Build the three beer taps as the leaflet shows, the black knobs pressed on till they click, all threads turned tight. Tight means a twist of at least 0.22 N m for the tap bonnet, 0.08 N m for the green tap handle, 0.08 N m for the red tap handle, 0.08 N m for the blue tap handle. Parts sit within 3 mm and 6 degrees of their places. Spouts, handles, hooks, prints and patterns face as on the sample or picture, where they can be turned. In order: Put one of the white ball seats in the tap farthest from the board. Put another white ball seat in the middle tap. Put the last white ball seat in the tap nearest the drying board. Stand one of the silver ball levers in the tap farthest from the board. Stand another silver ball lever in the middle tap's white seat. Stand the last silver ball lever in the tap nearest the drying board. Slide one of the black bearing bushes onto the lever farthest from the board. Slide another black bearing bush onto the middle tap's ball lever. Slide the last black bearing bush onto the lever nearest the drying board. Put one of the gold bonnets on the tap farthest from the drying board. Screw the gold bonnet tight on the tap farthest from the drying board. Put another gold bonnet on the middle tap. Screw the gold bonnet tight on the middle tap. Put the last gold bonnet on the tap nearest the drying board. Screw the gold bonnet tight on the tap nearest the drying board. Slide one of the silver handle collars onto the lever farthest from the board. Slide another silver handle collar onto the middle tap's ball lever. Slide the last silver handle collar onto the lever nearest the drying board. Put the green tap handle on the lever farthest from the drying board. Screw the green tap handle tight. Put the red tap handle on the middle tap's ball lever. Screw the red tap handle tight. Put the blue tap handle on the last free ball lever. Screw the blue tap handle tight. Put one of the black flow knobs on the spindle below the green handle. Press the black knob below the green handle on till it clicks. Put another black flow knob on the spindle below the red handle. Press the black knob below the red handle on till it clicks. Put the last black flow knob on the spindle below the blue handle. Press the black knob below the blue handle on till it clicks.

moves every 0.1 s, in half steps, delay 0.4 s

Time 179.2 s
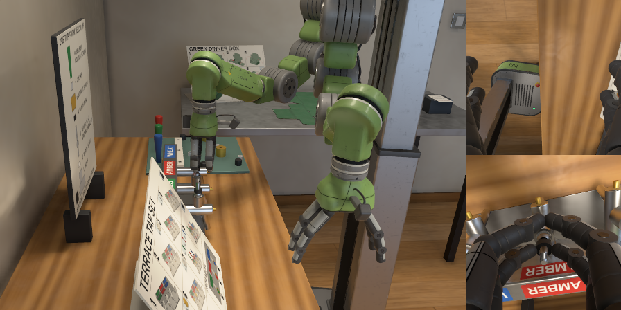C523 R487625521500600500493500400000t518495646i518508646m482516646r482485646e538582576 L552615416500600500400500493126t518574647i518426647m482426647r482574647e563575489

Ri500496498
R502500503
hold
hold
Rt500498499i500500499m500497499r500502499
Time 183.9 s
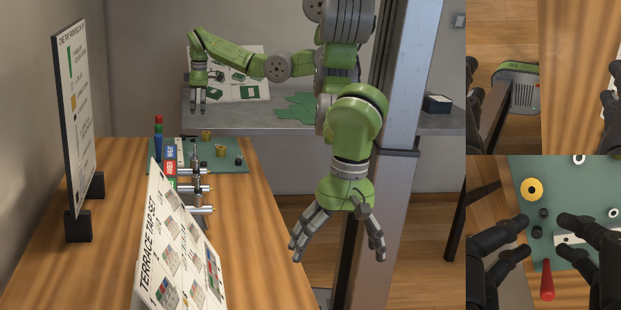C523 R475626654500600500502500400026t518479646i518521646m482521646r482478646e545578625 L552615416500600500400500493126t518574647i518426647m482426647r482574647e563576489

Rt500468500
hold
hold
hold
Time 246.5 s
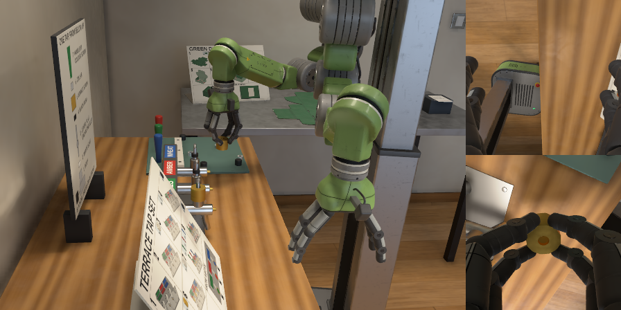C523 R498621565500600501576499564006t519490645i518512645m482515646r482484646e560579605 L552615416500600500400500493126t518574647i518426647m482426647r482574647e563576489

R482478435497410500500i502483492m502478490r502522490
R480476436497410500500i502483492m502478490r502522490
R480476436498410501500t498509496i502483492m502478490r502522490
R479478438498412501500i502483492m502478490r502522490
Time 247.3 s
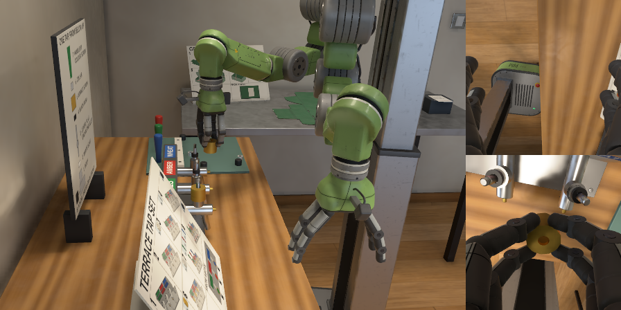C523 R489612536501600501452499588007t519490645i518512645m482515646r482484646e544566587 L552615416500600500400500493126t518574647i518426647m482426647r482574647e563576489

R497494490498482501500i503483493m503478490r503523490
Ri503483493m503478490r503523490
R502498503498500501500i503483493m503478490r503523490
Ri503483492m503478489r503523489
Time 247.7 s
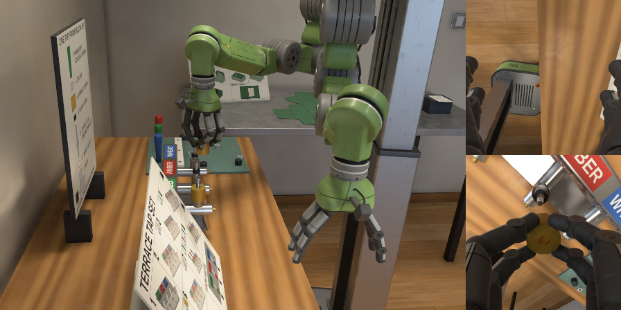C523 R486609526500600501418500557007t519489645i518512645m482515646r482484646e539560580 L552615416500600500400500493126t518574647i518426647m482426647r482574647e563576489

Ri503483492m503478489r503523489
R501500502i503483492m503478489r503523489
R496502495i503483492m503478489r503523489e494492492 Le499502498
R492506486i503483492m503478489r503523489
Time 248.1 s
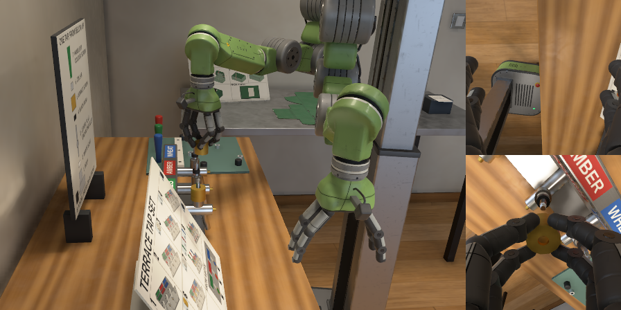C523 R485609525500600500417500555007t519489645i518512645m482515646r482484646e539560579 L552615416500600500400500493126t518574647i518426647m482426647r482574647e563576489

R489514483i503483492m503478489r503523489
R490522485i503483492m503478489r503523489
R495528491i503483492m503478489r503523489
R500532497i503483492m503478489r503523489
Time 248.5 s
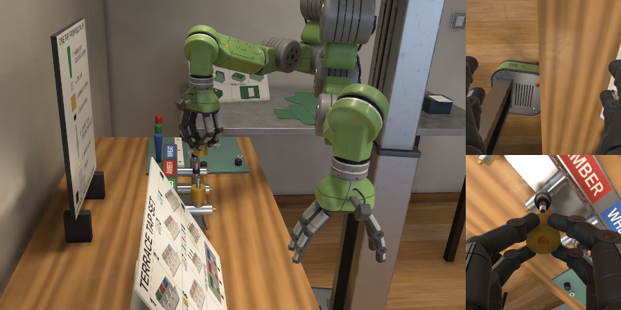C523 R484610523500600500417500555007t519489645i518512645m482515646r482484646e538559578 L552615416500600500400500493126t518574647i518426647m482426647r482574647e563576489

R502530503i503483492m503478489r503523489
R502526503i503483492m503478489r503523489
R502520503i503484493m503478490r503523489
R502516503i503484493m503478490r503523489
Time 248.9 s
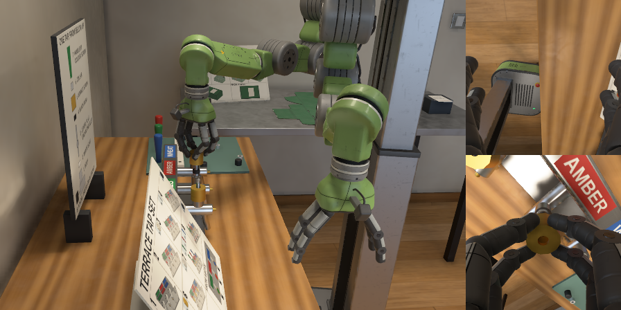C523 R482616521500600500417500555007t519489645i518512645m482515646r482484646e536562576 L552615416500600500400500493126t518574647i518426647m482426647r482574647e563576489

R501514502i503484493m503478490r503523489
R501512502i504483493m503478490r503523489
R502508503i504483493m503478490r503523489
Ri504484493m503478490r503523489
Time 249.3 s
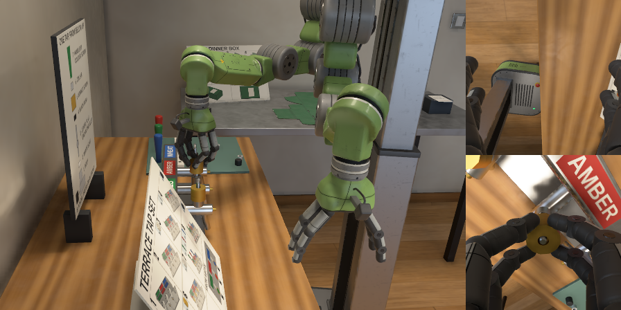C523 R483622521500600500417500555007t519489645i518512645m482515646r482484646e537565576 L552615416500600500400500493126t518574647i518426647m482426647r482574647e563576489

R502500503i504484493m504478490r504523489
Ri504484493m504478490r504523489
R501500502i504484493m504478490r504523489
R501502502i504484493m504478490r504523489
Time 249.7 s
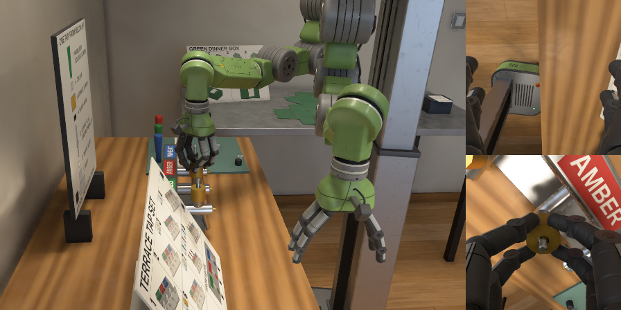C523 R483624521500600500417500555006t519489645i518512646m482515646r482484646e537566576 L552615416500600500400500493126t518574647i518426647m482426647r482574647e563576489

R501504502i504484493m504478490r504523489
R504504502i504484492m504478489r504523488
R502504503i504484493m504478489r504524489
R502504503i504484493m504478490r504523489
Ri504484493m504479490r504523489
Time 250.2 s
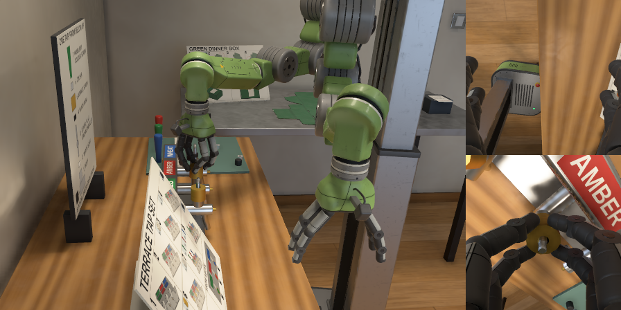C523 R482625521500600500417500555006t519489645i518512646m482515646r482484646e537566576 L552615416500600500400500493126t518574647i518426647m482426647r482574647e563576489

Ri504485493m504479490r504523489
Ri504485493m504479490r504524489
Ri504485493m504479490r504524489
R502504503500506500500i504485493m504479490r504524489
R502504503500544500500i504485493m504479490r504524489
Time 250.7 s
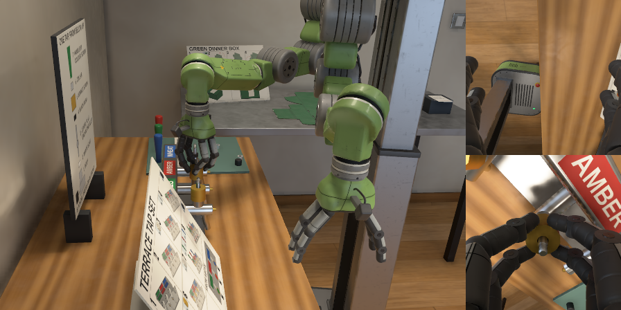C523 R483625521500600500417500555006t519489646i518512645m482515645r482484645e537566576 L552615416500600500400500493126t518574647i518426647m482426647r482574647e563576489

R502504503500582500500i504485493m504478490r504524489
R502504503500600500500i504485493m504478490r504523489
R502504503500604500500t498510495i504485493m504478490r504523489
R502504503500604500500i505485493m504478490r504523489
R502504503500604500500i505485493m504478489r504523489
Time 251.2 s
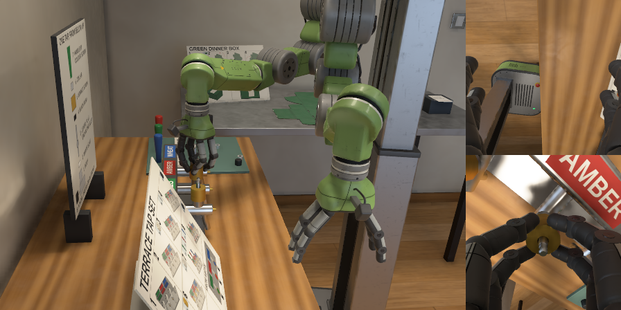C523 R482625521500600500438500578006t519489646i518512645m482515645r482484645e536568576 L552615416500600500400500493126t518574647i518426647m482426647r482574647e563576489

R503502500500604500500i505485493m504478489r504523489
R503502500500604500500i505485493m504478489r504523489
R503502500500604500500i505484493m505478490r504523490
R503502500500604500500i505484493m505478490r505523490
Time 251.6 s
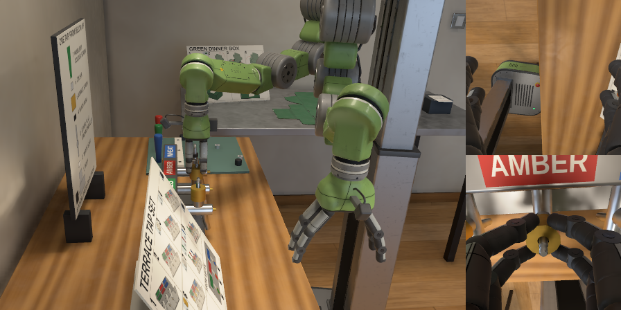C523 R482625521500600500521500598006t519489645i518512645m482515645r482484645e536571576 L552615416500600500400500493126t518574647i518426647m482426647r482574647e563576489

R503502500500604500500i505484493m505478490r505523490
R503502500501604502500i505484493m505478490r505523490
R503502500501604502500i505484493m505478490r505523490
R502502499500604500500i505484493m505478490r505523490
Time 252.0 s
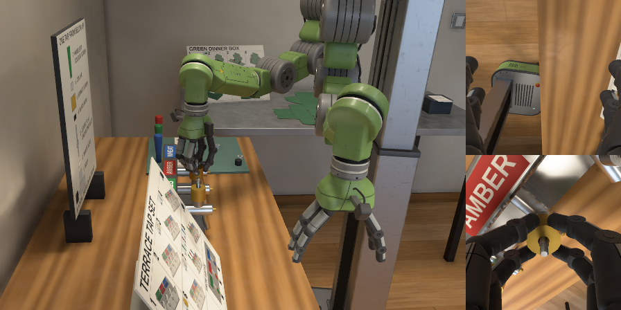C523 R483625521501600500584499555006t519489645i518512645m482516645r482484645e536575576 L552615417500600500400500493126t518574647i518426647m482426647r482574647e563576489

R502502499500606500500i505484493m505478490r505523490
R502502499500604500500i505484493m505478490r505523490
R500502500500604500500i505484493m505478490r505523490
R500502500501604502500i505484493m505478490r505523490
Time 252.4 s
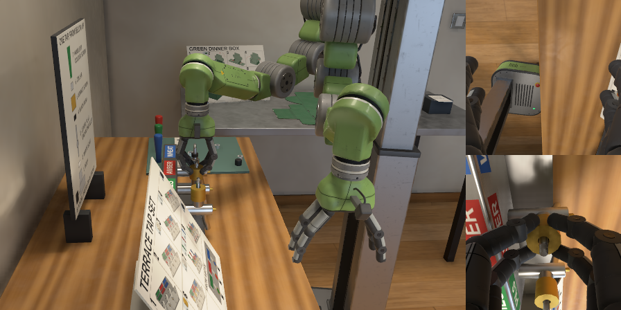C523 R483625521501600500599499490006t519489645i518512645m482516645r482484645e535578575 L552615417500600500400500493126t518574647i518426647m482426647r482574647e563576489

R500502500501604502500i505484493m505478490r505523490
R500502500500604500500i505484493m505478490r505523490
R498502501500604500500i505484493m505478490r505523489
R498502501500604500500i505485493m505478490r505523489
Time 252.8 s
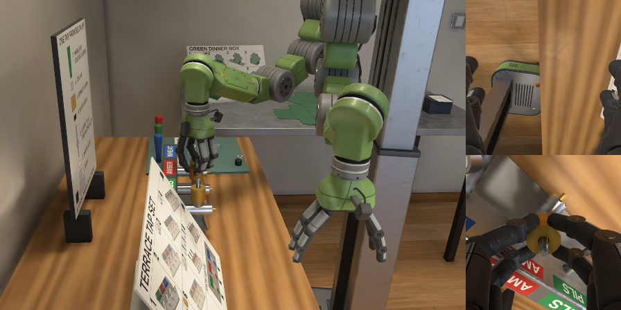C523 R483625521500600500555500417006t519489645i518512645m482515645r482484645e535581575 L552615416500600500400500493126t518574647i518426647m482426647r482574647e563576489

R498502501500604500500i505485493m505478490r505523489
R498502501500604500500i505485493m505478490r505523489
R498502501500604500500i505485493m505478489r505523489
R500502503500604500500i505485493m505478490r505523489
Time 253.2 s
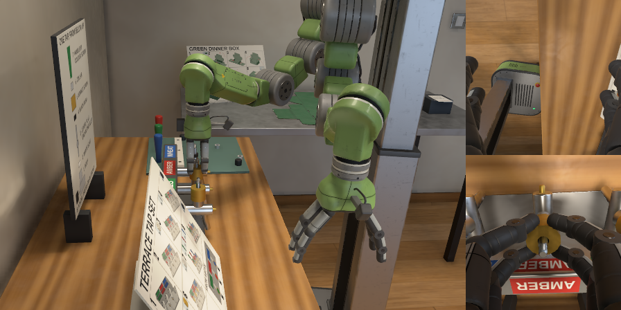C523 R483626521500600500490500400006t519489645i518512645m482515645r482484645e535583575 L552615416500600500400500493126t518574647i518426647m482426647r482574647e563576489

R500502503500606500500i505485493m505478490r505523489
R500502503500598500500i505485493m505478490r505523489
R501502504500560500500i505485493m505478490r505523489
R501502504500522500500i505485493m505478490r505523489
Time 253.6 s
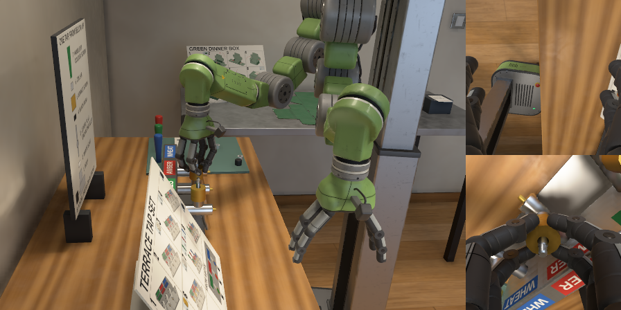C523 R483626521500600500423500436006t519489645i518512645m482515645r482484645e534585574 L552615416500600500400500493126t518574647i518426647m482426647r482574647e563576489

Ri505485493m505478490r505523489
Ri505485493m505478490r505523489
Rt499508497i503489496m503483493r503518493
Rt499503499i501496499m501494498r501506498
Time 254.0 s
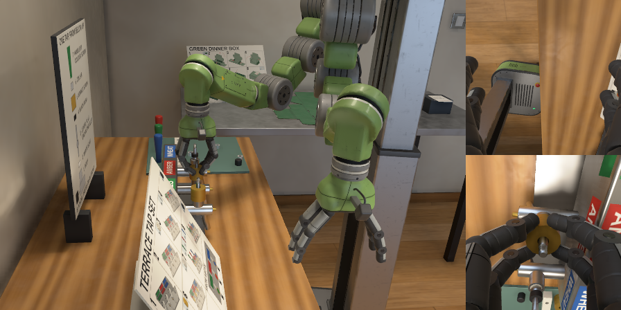C523 R483626521500600500402500478006t519489645i518511645m482515645r482484645e534586574 L552615416500600500400500493126t518574647i518426647m482426647r482574647e563576489

R501502504500498500500t500499500i500501500m500501500r500499500
R501500504t500499500i500501500m500501500r500499500
R501498504t500498500i500502500m500502500r500499500
R501496504500498500500t499498500i500502500m500502500r500499500
R501494504500490500500t499493500i500506500m500505500r500496500
R501494504500456500500t499492500i500508500m500506500r500495500
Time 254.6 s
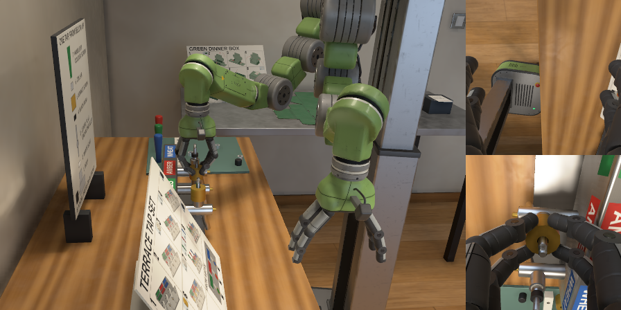C523 R483625521500600500403500478009t519487646i518513645m482517645r482482646e534586574 L552615416500600500400500493126t518574647i518426647m482426647r482574647e563576489

R504496505500418500500t499492500i500509501m500505501r500494501
R502498503500398500500t499494500i500505501m500501501r500497501
R503498500500396500500t500499501i500501501m500499501r500501501
R503498500500396500500r500503500
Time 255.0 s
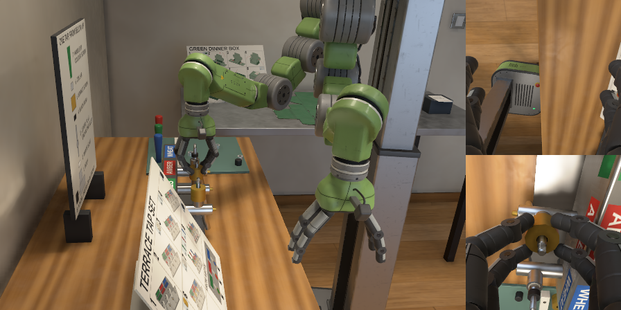C523 R482625521500600500411500455023t519480646i518519646m482522645r482477646e534586574 L552615416500600500400500493126t518574647i518426647m482426647r482574647e563576489

R503498500500396500500i500499500
R502498503500396500500t500501500
R502498503500396500500
R502498503500396500500
